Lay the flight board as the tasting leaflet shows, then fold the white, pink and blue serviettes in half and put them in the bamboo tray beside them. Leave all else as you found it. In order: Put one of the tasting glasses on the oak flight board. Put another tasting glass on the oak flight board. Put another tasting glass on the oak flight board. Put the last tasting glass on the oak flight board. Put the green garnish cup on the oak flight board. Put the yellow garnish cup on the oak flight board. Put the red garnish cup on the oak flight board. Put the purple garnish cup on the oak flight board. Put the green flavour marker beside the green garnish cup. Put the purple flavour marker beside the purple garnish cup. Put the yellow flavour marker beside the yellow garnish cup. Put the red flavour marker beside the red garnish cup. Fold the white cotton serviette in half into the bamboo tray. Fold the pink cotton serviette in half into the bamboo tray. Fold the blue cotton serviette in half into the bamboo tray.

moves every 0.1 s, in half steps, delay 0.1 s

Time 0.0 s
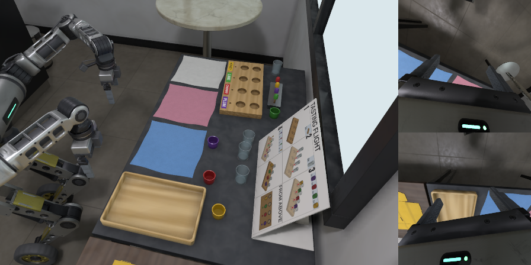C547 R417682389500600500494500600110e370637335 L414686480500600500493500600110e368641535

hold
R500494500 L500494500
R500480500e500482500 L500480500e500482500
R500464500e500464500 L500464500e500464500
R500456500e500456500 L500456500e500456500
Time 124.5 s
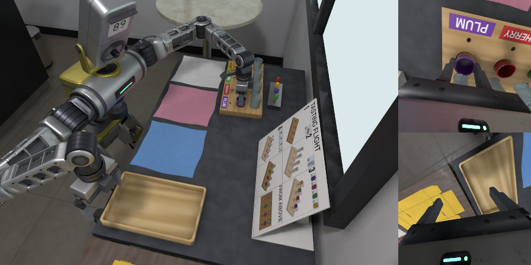C547 R436672349500600500544500590110e372649342 L550709496503600498522501597043e506650554

L500492500504500513500
L500496498502500512500e511492482
L500500500502500512500
hold
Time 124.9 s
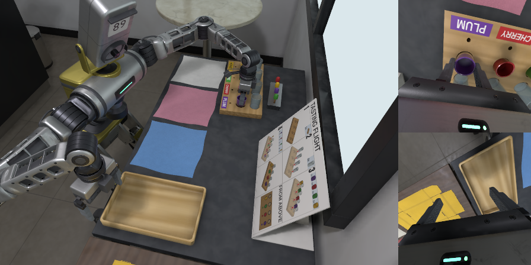C547 R436672349500600500544500590110e372649342 L551708496495600500522501598043e507649552

hold
hold
L502502500500500500492
L502504500
L500504498
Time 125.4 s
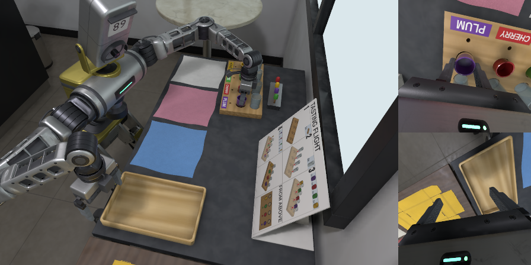C547 R436672349500600500544500590110e372649342 L551708496493600501522501597043e508649550

L500504498
L500506500
L500506500
L500506500
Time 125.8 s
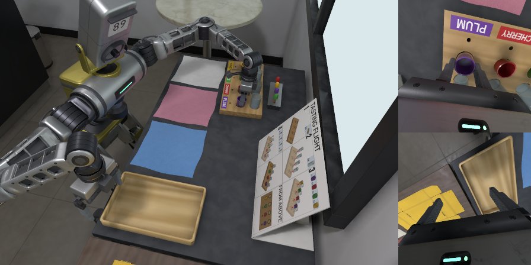C547 R436672349500600500544500590110e372649342 L551709496493600501522501597043e508649550

L500506500
L500506500
L500504500
L500504500
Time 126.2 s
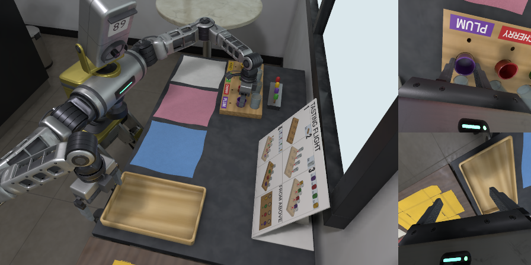C547 R436672349500600500544500590110e372649342 L551711496493600501522501597043e508650550

L500506500
L500506500
L500506500
hold
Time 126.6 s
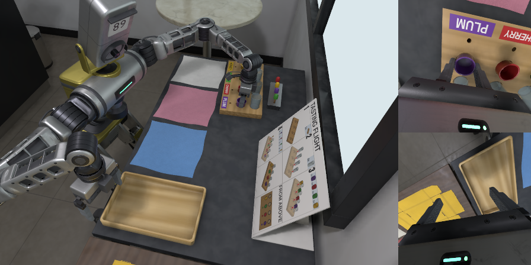C547 R436672349500600500544500590110e372649342 L551712496493600501522501597043e508650550

hold
L500502500500500500519
hold
hold
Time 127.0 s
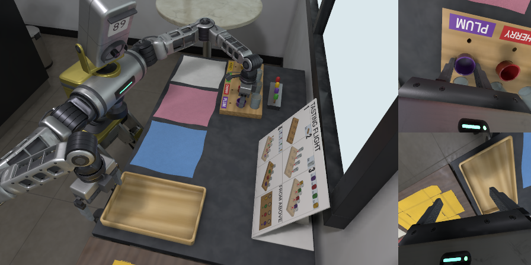C547 R436672349500600500544500590110e372649342 L551712496493600501522501597059e508650550

hold
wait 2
L500488500
L500476500
L500466500
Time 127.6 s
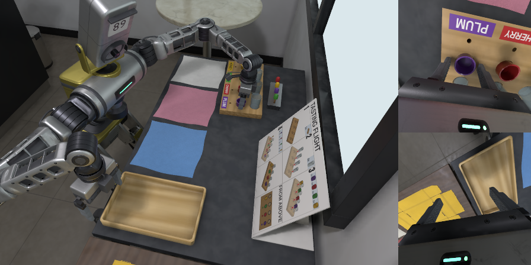C547 R436672349500600500544500590110e372649342 L551712496493600501522501597062e508650550

L502458500
L500450502
L500442500e496474497
L504436499500498498500
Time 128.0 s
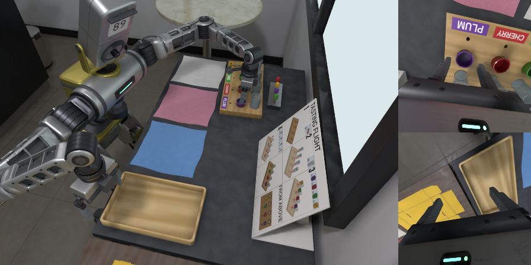C547 R436672349500600500544500590110e372649342 L551702496493600501522501597062e508648550

L512438500501494496493
L534456503502486490500
L554474505501480484494
L564488504499476482500
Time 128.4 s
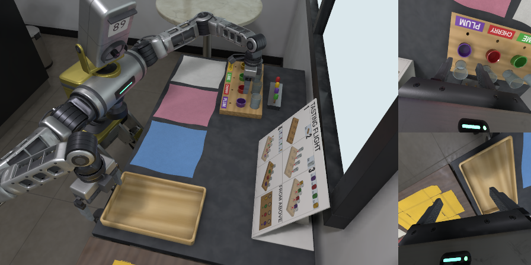C547 R436672349500600500544500590110e372649342 L554690496497600501517499599055e508643548

L566496505501474480494
L566500505501474480500
L566500507501474480494
L566500507501474480500e508492477
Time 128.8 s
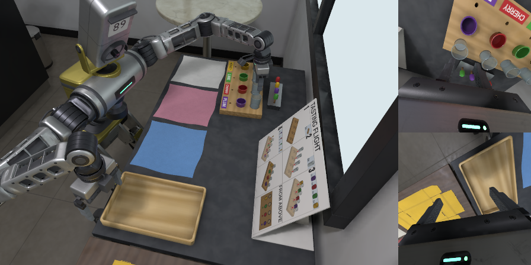C547 R436672349500600500544500590110e372649342 L569688497511599502497498600044e510642544

L564502506501474480496
L558510505501478482500
L550526506500482486500
L534534505500490490500
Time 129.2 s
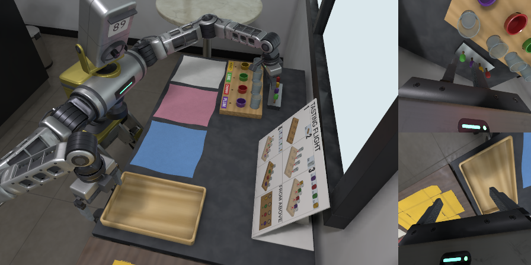C547 R436672349500600500544500590110e372649342 L584690499526596507476499597034e513642538

L516536503
L508530503
L504522501500500500500
L502512500
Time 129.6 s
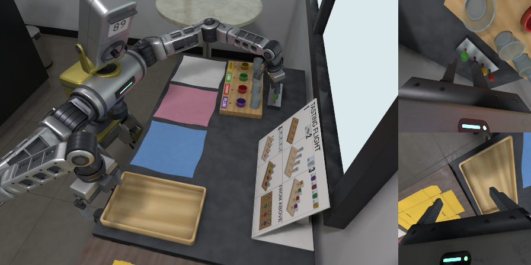C547 R436672349500600500544500590110e372649342 L588696499528596508474500596034e514645537

L500504500
hold
hold
L502508500
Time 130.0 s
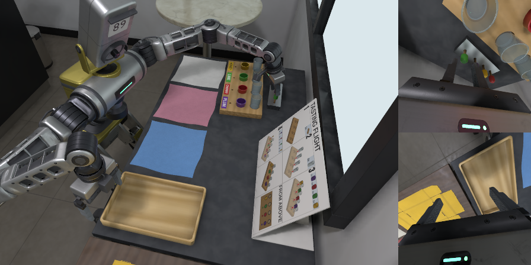C547 R436672349500600500544500590110e372649342 L588698500528596508474500596034e514646537

L506516501
L508522501
L506524501
L506526503
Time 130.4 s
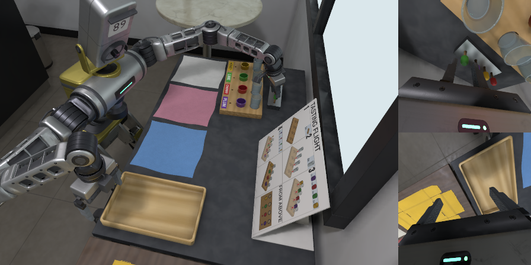C547 R436672349500600500544500590110e372649342 L589702500528596508474500597034e514647536

L508524503
L508522501
L506518501
L504510501
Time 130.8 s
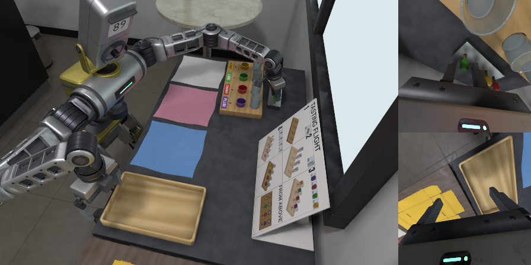C547 R436672349500600500544500590110e372649342 L591707500528596508474500596034e515649535

L500504500
hold
hold
L500500502500498500466
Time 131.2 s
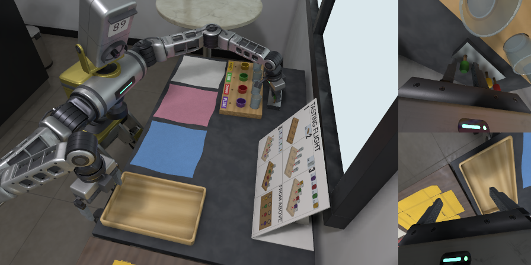C547 R436672349500600500544500590110e372649342 L591708500528596508474500596034e515650535

hold
L500500500500500500500
hold
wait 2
L500490500
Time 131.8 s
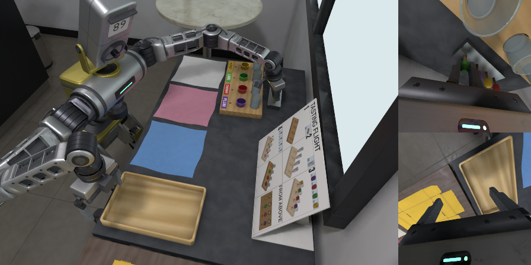C547 R436672349500600500544500590110e372649342 L591708500528596508473500596019e515650535

L500482500
L500478500
L500480500e498484498
L500478500
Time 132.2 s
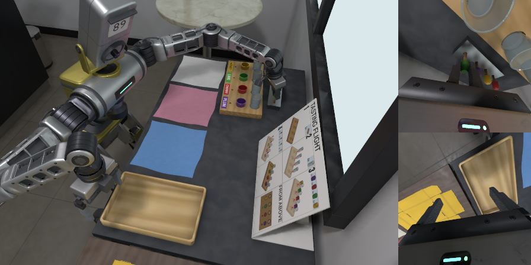C547 R436672349500600500544500590110e372649342 L591705500528596508473500596019e515649535

L500474500
L500464500
L500452498
L500442498
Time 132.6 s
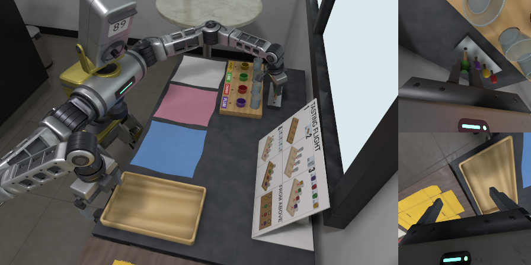C547 R436672349500600500544500590110e372649342 L591699501528596508473500596019e515646535

L500436502
L495436507
L487440516500502500500
L473462532500504500500
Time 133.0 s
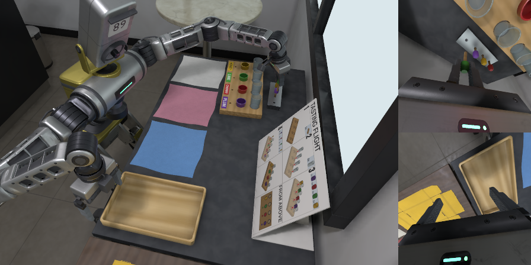C547 R436672349500600500544500590110e372649342 L590685501528596508473500596019e514641534

L460486544500506500500e471492564
L455498549500508500500
L453500551500508502500
L453500551500506502500
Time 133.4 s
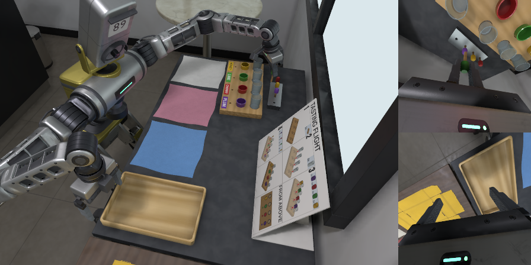C547 R436672349500600500544500590110e372649342 L583680510529595506478500598019e508639546

L453500551500506500500
L455500551502508500500
L455500549502508502500
L454500549500506502500
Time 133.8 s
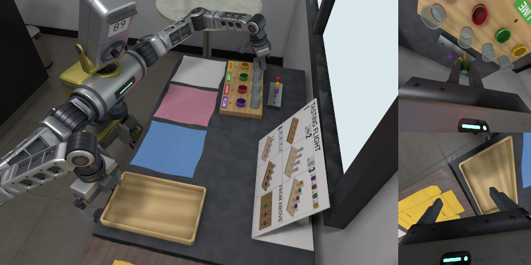C547 R436672349500600500544500590110e372649342 L572680521529595505483500599019e500644560

L453500551500506500500
L455500551500508500500
L455500549500508502500
L454500549500506502500
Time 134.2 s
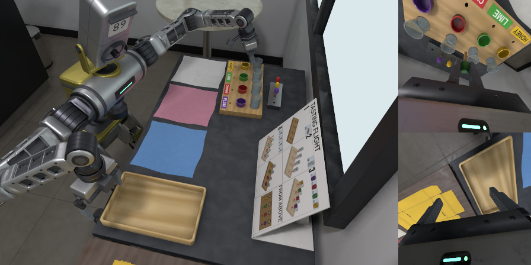C547 R436672349500600500544500590110e372649342 L562680532529596503489500599019e490650571

L453500551500506500500
L455510549502506500500
L462524545502506500500
L475542528
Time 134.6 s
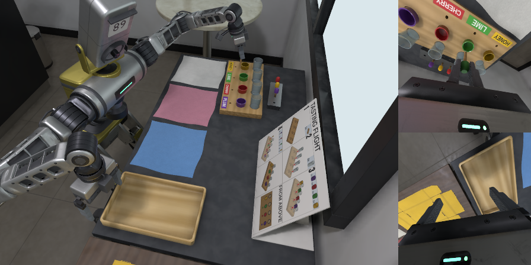C547 R436672349500600500544500590110e372649342 L551681544529596502495500600019e478660579

L488558514
L495560505e479522507
L498552500e487518504
L500538498
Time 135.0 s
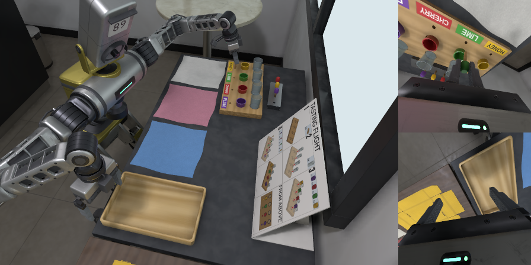C547 R436672349500600500544500590110e372649342 L548693547529596502496500600019e473664581

L500528500
L500522500
L500518500
L500510500
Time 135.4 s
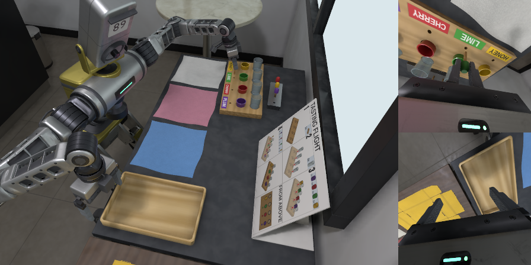C547 R436672349500600500544500590110e372649342 L548699547529596502496500600019e471665581

hold
hold
hold
L500504500
L500506500
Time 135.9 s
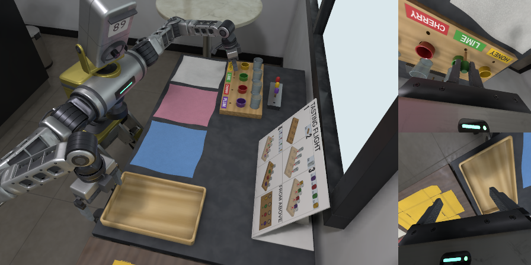C547 R436672349500600500544500590110e372649342 L548700547529596502496500600019e471665582

L500508500
L500508500
L500510500
L500510500
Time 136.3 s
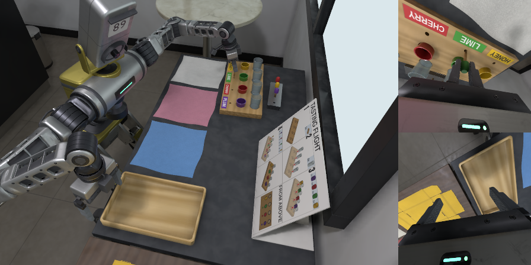C547 R436672349500600500544500590110e372649342 L548702547529596502496500600019e471665582

L500508500
L500508500
L500508500
L500508500
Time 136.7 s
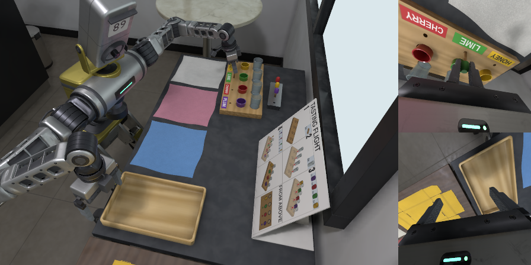C547 R436672349500600500544500590110e372649342 L548704547529596502496500600019e471665582

hold
hold
hold
L500502500
L498506500
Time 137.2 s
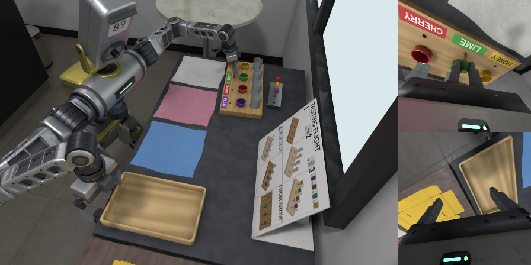C547 R436672349500600500544500590110e372649342 L548705547529596502496500600019e470665582

L498508500
L498508500500502502500
L500506500
L500506500
